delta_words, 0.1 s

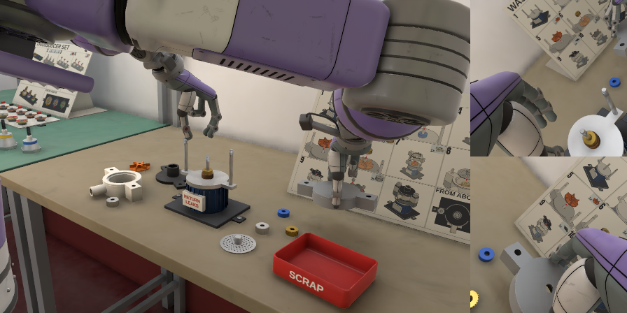R 204 326 732, -1 100 0, 21 0 98, 79, tips 15 2 125, 24 98 127, 6 95 125, -10 42 56. L -71 248 847, -1 100 0, -81 0 -58, 33, tips 15 -23 124, 24 -71 125, 6 -71 125, -10 -41 66. Base. Camera 416, 1 33 94, 100 -3 0

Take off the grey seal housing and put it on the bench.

R right 9 down 43 near 3 tipaway 0 close 15t500527498i500492501m499484499r500499501 L right 16 down 38 near 20 cw 1 open 3t500502500i500499500m500499500r500500500
